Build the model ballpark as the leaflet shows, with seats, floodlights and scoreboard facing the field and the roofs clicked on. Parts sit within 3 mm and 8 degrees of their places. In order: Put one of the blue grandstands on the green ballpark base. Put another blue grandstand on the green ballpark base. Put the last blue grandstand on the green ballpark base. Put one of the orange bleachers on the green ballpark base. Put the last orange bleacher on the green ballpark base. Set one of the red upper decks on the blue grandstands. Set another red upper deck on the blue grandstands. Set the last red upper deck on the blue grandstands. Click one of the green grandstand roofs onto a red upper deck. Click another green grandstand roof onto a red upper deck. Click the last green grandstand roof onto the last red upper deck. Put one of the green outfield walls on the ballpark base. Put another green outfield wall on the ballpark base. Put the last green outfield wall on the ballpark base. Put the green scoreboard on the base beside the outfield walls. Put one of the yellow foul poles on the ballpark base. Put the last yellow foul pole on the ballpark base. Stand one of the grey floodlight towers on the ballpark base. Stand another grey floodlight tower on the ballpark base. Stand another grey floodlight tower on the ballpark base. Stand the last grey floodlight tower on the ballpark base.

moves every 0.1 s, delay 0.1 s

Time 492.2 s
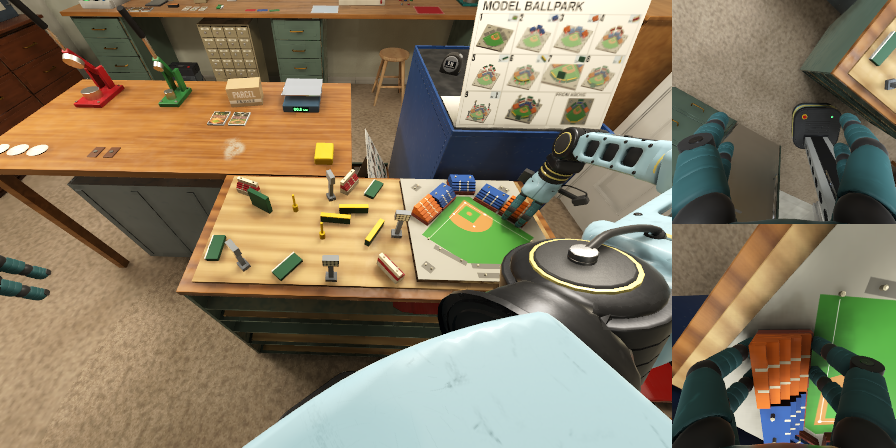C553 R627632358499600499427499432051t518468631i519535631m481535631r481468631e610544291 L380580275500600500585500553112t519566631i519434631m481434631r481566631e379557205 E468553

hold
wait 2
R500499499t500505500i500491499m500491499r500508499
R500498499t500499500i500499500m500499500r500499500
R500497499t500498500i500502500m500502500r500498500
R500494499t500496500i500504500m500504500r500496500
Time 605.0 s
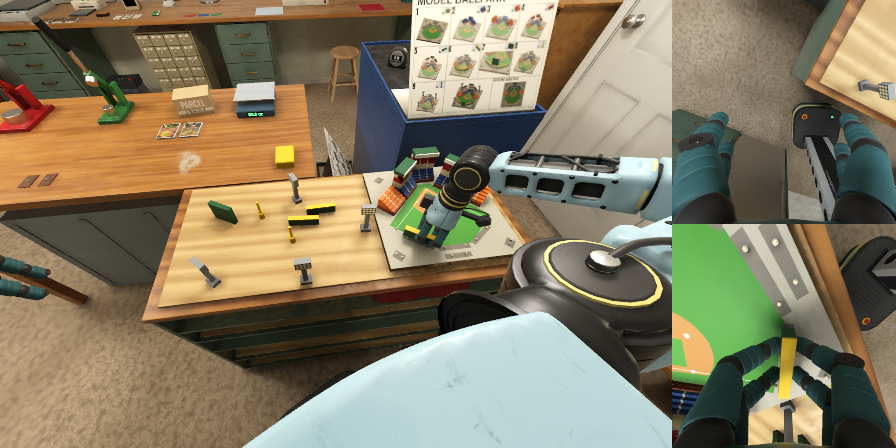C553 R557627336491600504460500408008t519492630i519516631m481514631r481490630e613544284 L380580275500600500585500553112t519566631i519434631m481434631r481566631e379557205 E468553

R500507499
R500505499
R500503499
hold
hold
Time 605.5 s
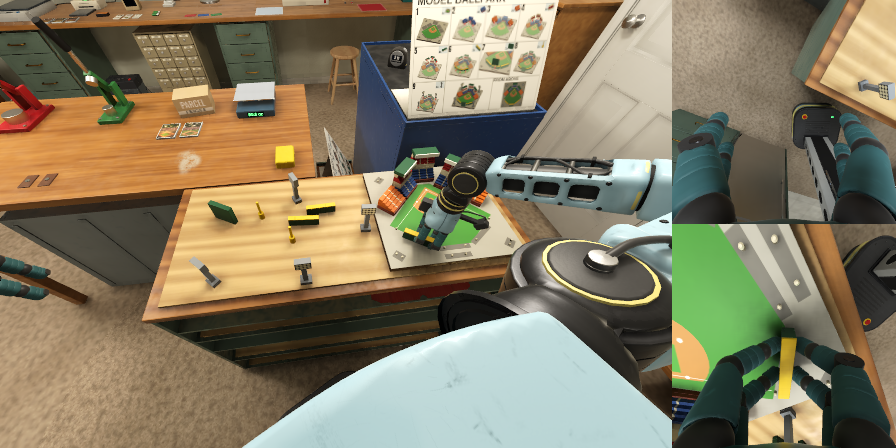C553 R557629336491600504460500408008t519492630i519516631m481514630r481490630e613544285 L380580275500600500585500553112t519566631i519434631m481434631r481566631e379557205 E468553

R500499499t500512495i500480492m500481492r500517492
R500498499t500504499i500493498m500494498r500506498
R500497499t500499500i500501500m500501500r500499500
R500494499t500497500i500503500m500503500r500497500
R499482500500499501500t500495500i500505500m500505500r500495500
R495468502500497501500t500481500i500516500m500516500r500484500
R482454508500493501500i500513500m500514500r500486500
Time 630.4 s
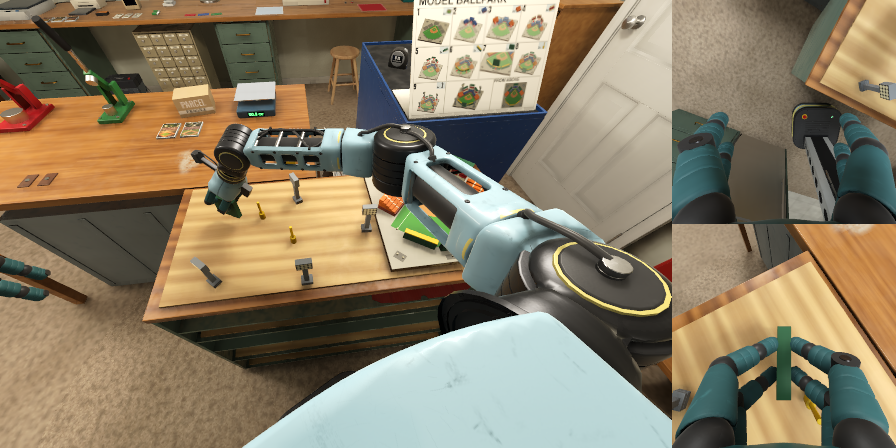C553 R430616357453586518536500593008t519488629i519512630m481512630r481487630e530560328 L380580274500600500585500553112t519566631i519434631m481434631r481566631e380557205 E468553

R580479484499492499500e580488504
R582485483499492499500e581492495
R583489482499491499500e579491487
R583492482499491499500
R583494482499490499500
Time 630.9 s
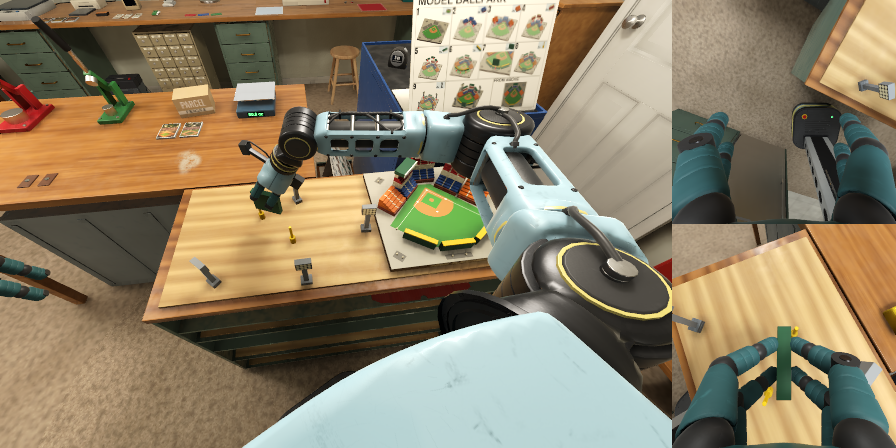C553 R461607351451586515527499596008t519488629i519512630m481512630r481488630e564555329 L380580274500600500585500553112t519566631i519434631m481434631r481566631e380557205 E468553

R583496482499490499500
R583498482499490499500
R583499483499490499500
R583499483499490499500
R583500483499490499500t499513495
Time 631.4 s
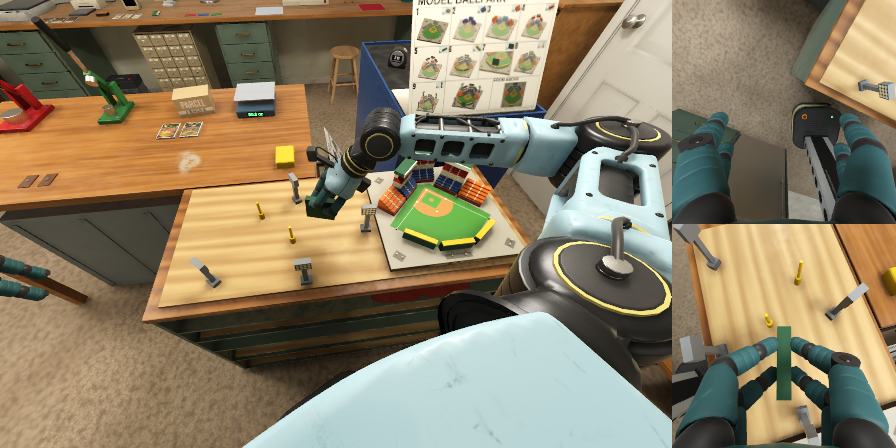C553 R495605344450586508514499599008t519488629i519512630m481512630r481488630e594551313 L380580274500600500585500553112t519566631i519434631m481434631r481566631e380557205 E468553

R583500482499490499500
R583500482499490499500e535486433
R582500482499490499500
R582501482499490500500
R582501482500491500500
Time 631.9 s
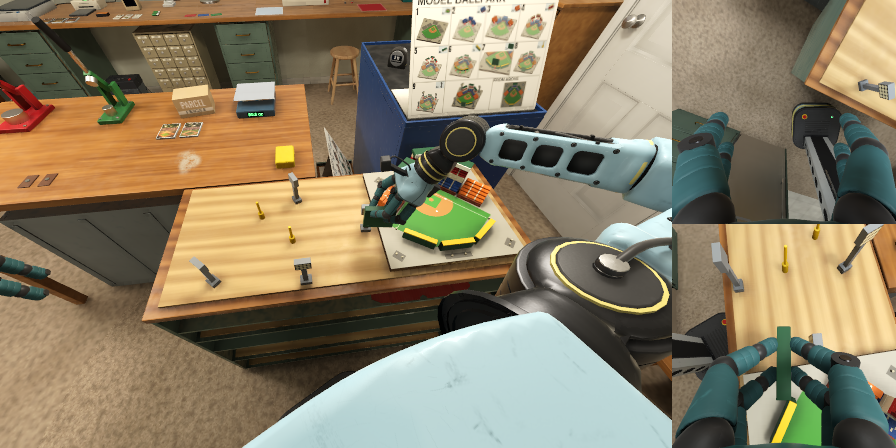C553 R529605337450586501500499600008t518488630i519512630m481512630r481488630e612544285 L380580275500600500585500553112t519566631i519434631m481434631r481566631e379557205 E468553

R583502482500492500500e508494444
R583502482500493499500e504498451
R581504482499493499500e501499461
R573510484499494499500e500501471
R561517486
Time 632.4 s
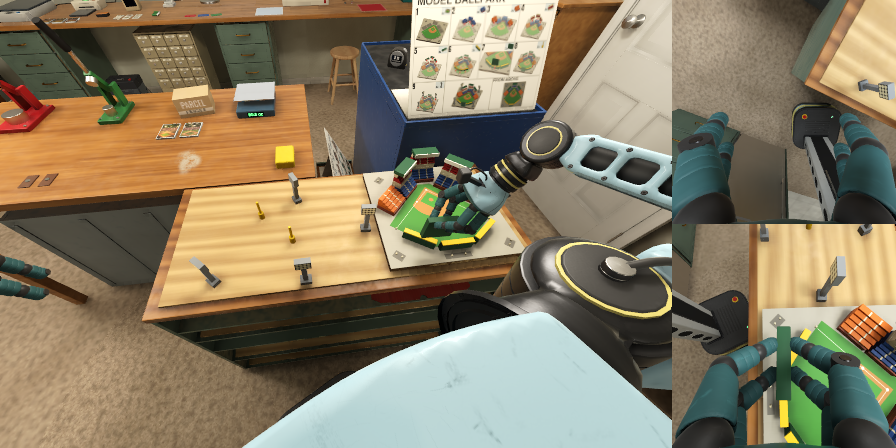C553 R562606330450586496489498599008t518488630i519512630m481512630r481488630e616542262 L380580275500600500585500553112t519566631i519434631m481434631r481566631e379557206 E468553

R541525490499497499500
R522529494
R509523497500499499500
hold
hold
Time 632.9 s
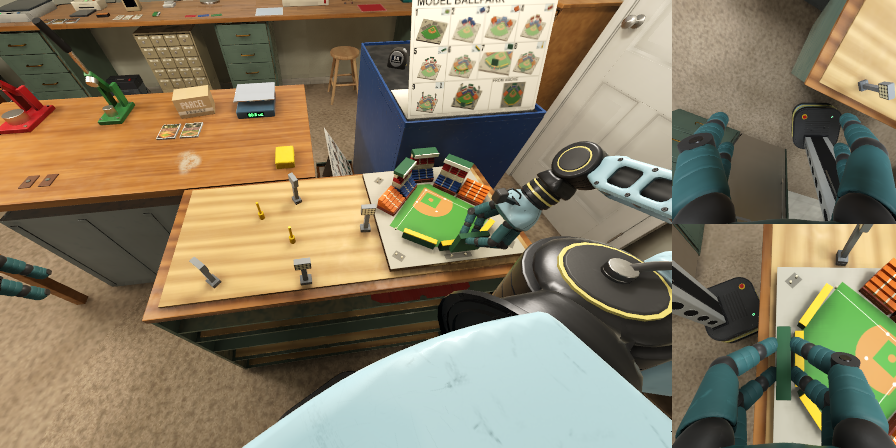C553 R578616327450586493485499599008t518488630i519512630m481512630r481488630e616544259 L380580275500600500585500553112t519566631i519434631m481434631r481566631e379557206 E468553

hold
hold
hold
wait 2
R498500499
hold
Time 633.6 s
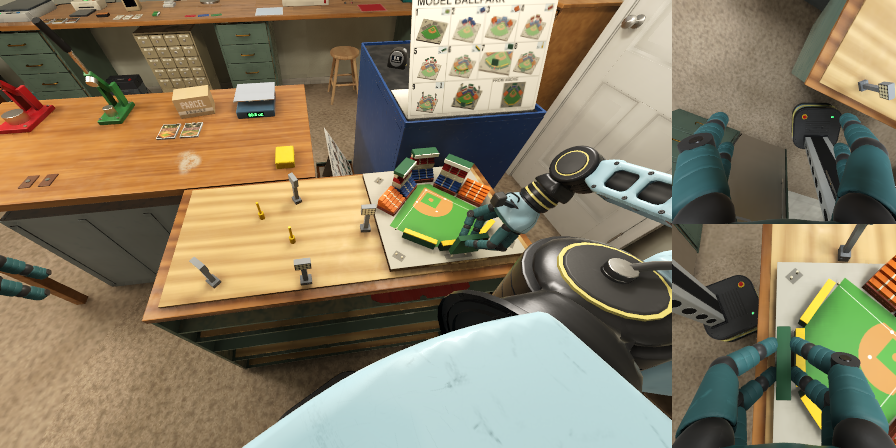C553 R579617327451587493485499599008t518488630i519512630m481512630r481488630e616544259 L380580275500600500585500553112t519566631i519434631m481434631r481566631e379557205 E468553

hold
hold
hold
R499504499t501514494i499477488m499479489r499522489
R499509499500501500500
R499511499
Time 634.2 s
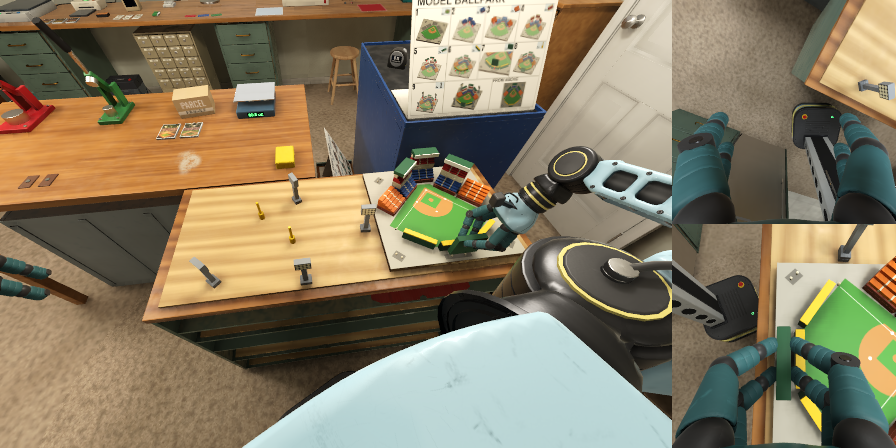C553 R578618327451587493485499599008t519488630i519512630m481512630r481487630e616544259 L380580275500600500585500553112t519566631i519434631m481434631r481566631e379557206 E468553

R499509499
R500508499
R500507498
R500505499
R500503499
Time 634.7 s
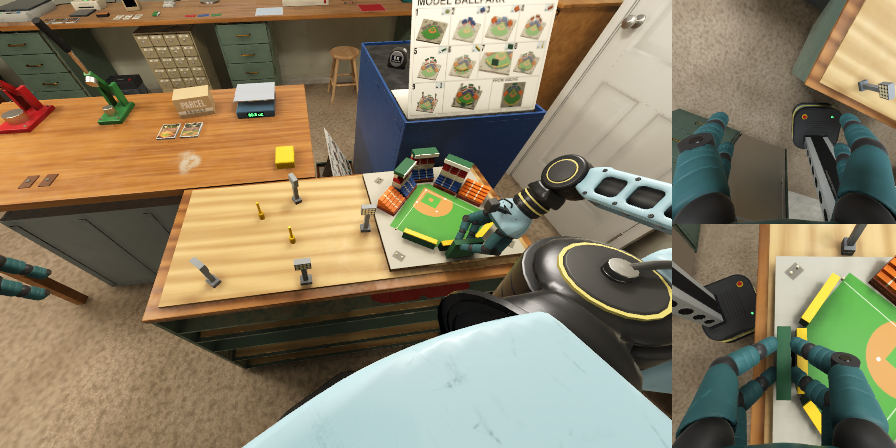C553 R578622327450587494486499599008t519488630i519512630m481512630r481487630e616544260 L380580275500600500585500553112t519566631i519434631m481434631r481566631e379557206 E468553

hold
hold
R500499499t500510496i500482492m499484492r499517492
R500498499t500504499i500494498m500494498r500506498
R500497499t500499500i500501500m500501500r500499500
R500495499t500497500i500503500m500503500r500497500
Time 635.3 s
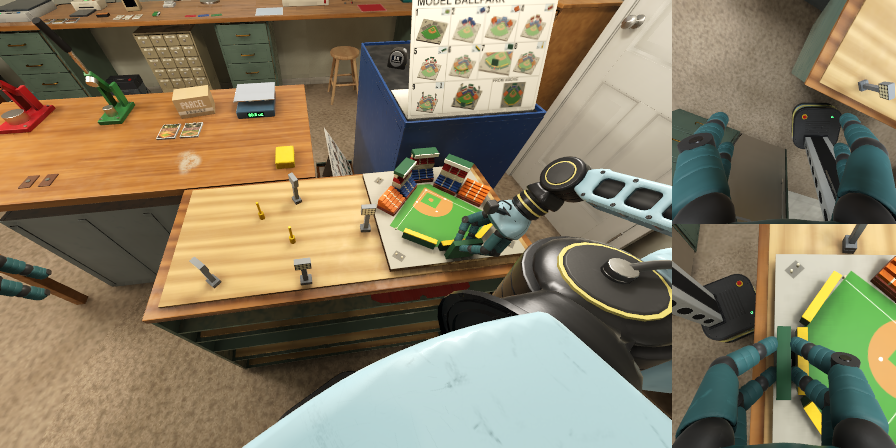C553 R578622327450587494486499599009t519488630i519513630m481512630r481487630e616545261 L380580275500600500585500553112t519566631i519434631m481434631r481566631e379557206 E468553

R500492499t500495500i500505500m500505500r500495500
R500486499t500493500i500506500m500507500r500493500
R500476499r500495500
R500467499r500497501
R500463499t499499501e499497491
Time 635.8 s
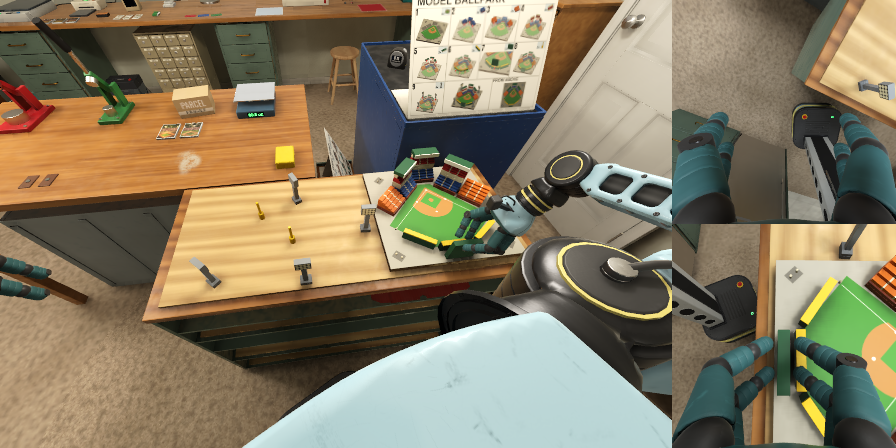C553 R578618327451587494486499599022t519480630i519519631m481519630r481480630e616543259 L380580275500600500585500553112t519566631i519434631m481434631r481566631e379557205 E468553

R500466499
R500476499i500501500
hold
Rm500500501
hold
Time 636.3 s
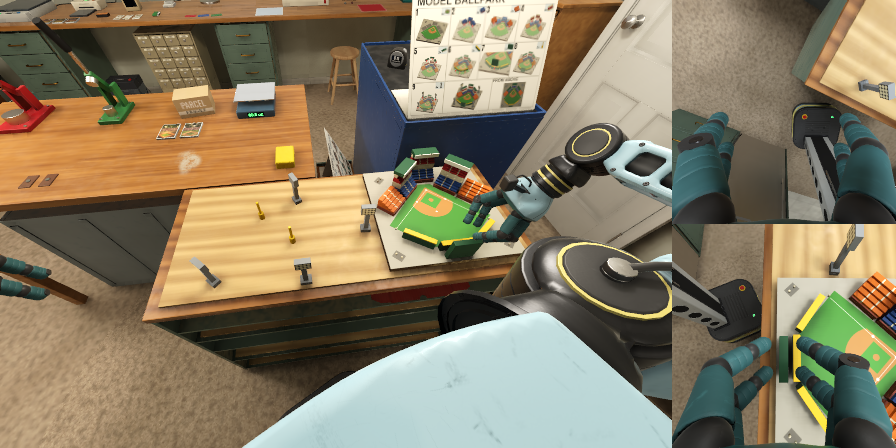C553 R578606327451587494486499599025t518479631i519521631m481521631r481479631e616542256 L380580275500600500585500553112t519566631i519434631m481434631r481566631e379557206 E468553

hold
R487496501500495499500t500494500i500505500m500506500r500494500
R472492503500489498500t500492500i500507500m500508500r500492500
R452491506501480496500i500507500
R439492509502472495500
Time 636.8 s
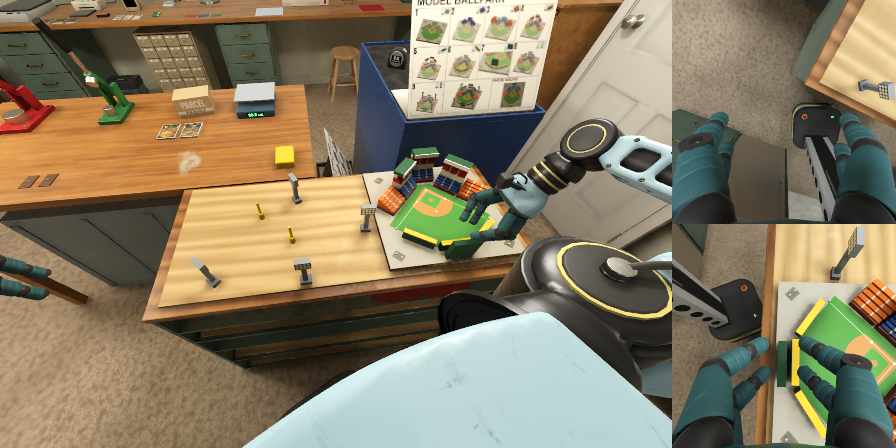C553 R574605327452587491481499598033t518475631i519524631m481525631r481476631e616542259 L380580275500600500585500553112t519566631i519434631m481434631r481566631e379557206 E468553

R430494510503465494500
R427496510504459493500
R427496509506456493500
R428497508507453493500
R429498508508452494500
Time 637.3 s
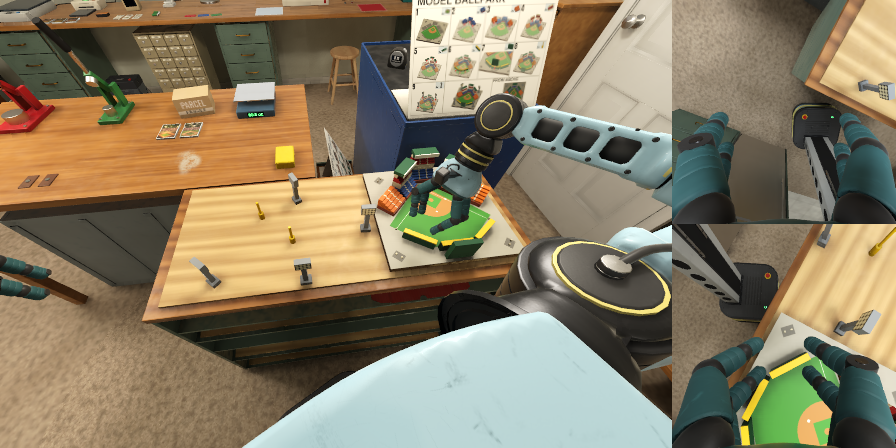C553 R548603331469592475436500577041t518471631i519529631m481529631r481471631e612544286 L380580275500600500585500553112t519566631i519434631m481434631r481566631e379557205 E468553

R429498507509451495500
R430499507510450497500
R430499507511450499500e435512558
R431500507511450500500e432508549
R431501507512450501500e432504540
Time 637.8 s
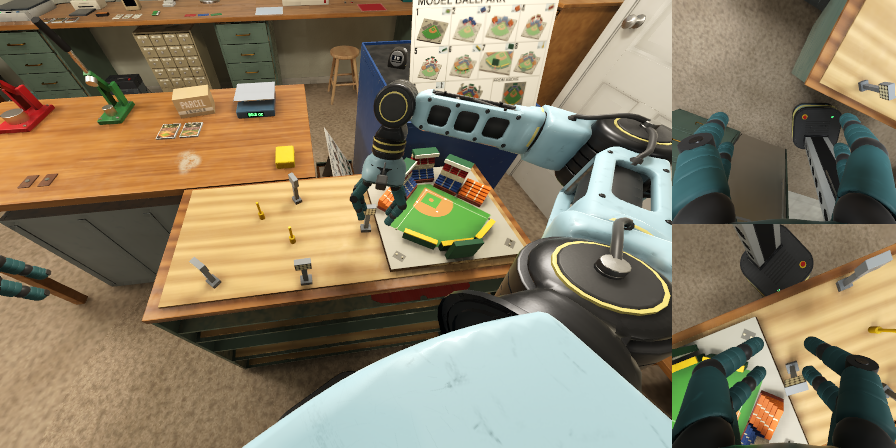C553 R519603335496596474401500516041t518471631i519529631m481529631r481471631e591551316 L380580275500600500585500553112t519566631i519434631m481434631r481566631e380557205 E468553

R431503506511450503500e431502532
R431506507511451504500
R430509507510453505500
R431513507509456506500
R435520507508460506500
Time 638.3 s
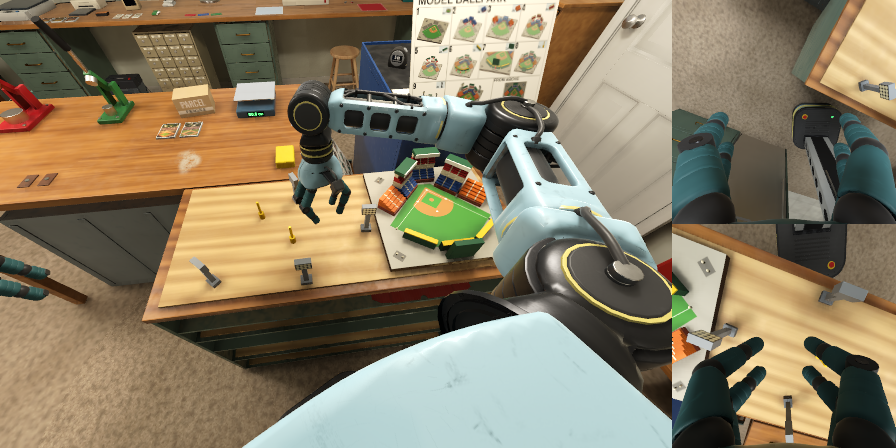C553 R491604339506599489415500448041t518471631i519529631m481529631r481471631e562553330 L380580274500600500585500553112t519566631i519434631m481434631r481566631e380557205 E468553

R442526507506466507500
R458530505505474506500
R473531504503481505500
R488523502503489503500
hold
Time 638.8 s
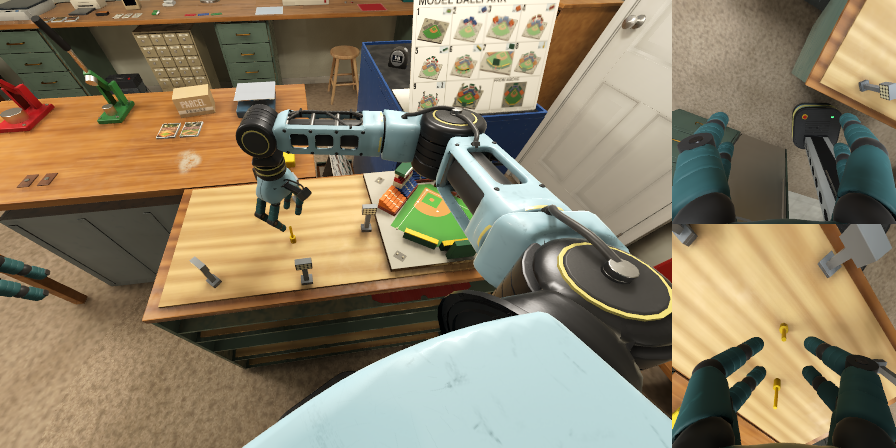C553 R469614341502600499448500415041t518471631i519529631m481529631r481471631e543557330 L380580274500600500585500553112t519566631i519434631m481434631r481566631e380557205 E468553

R501505501501498502500
hold
R501500500
hold
hold
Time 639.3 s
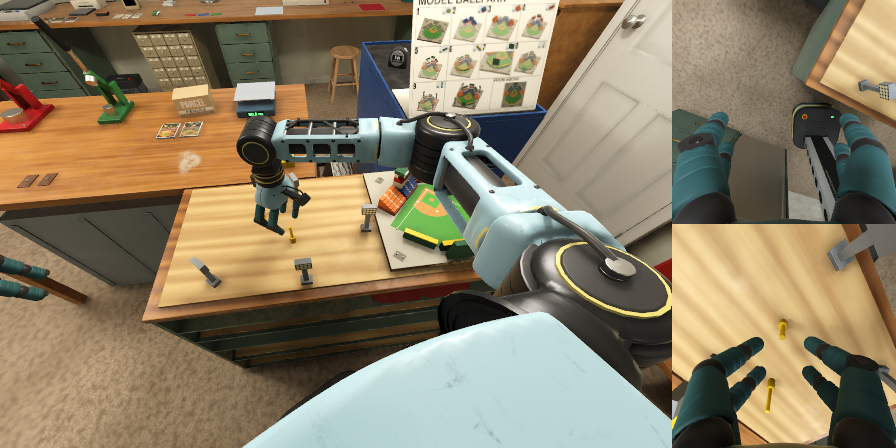C553 R467618342500600500452500412041t518471631i519529631m481529631r481471631e543558330 L380580274500600500585500553112t519566631i519434631m481434631r481566631e380557205 E468553

hold
R502499500
hold
R502500500
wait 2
R502518500t500506500i500495500m500494500r500506500
R502535500
R502543499
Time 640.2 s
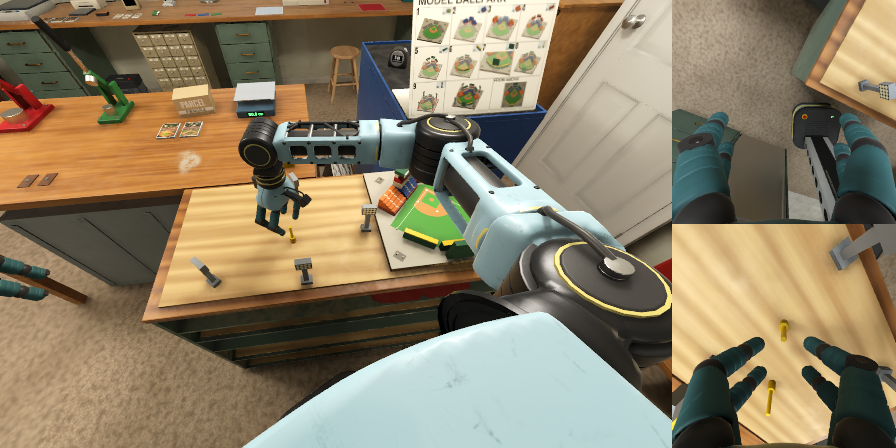C553 R467623342500600500452500412034t518475631i519526631m481525631r481475631e543560330 L380580274500600500585500553112t519566631i519434631m481434631r481566631e380557205 E468553

R502538500t500506500i500495500m500494500r500506500e495513497
R501528499t500506500i500495500m500494500r500506500
R501520499t500506500m500494500r500506500
Rt500506500i500495500m500494500r500506500
Rt500506500i500495500m500494500r500506500
